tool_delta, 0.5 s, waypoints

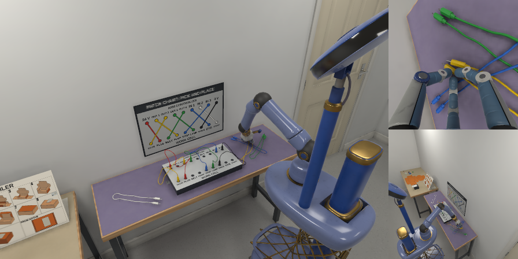R 338 1131 1473, 28 81 52, -38 59 -71, 8, tips 0 -12 145, 10 6 144, -11 6 144. Base. Camera 1157, -3 57 82, 100 6 0

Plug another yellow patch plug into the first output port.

R500504505500500500508t500496502i504502502m497502502 B500500500
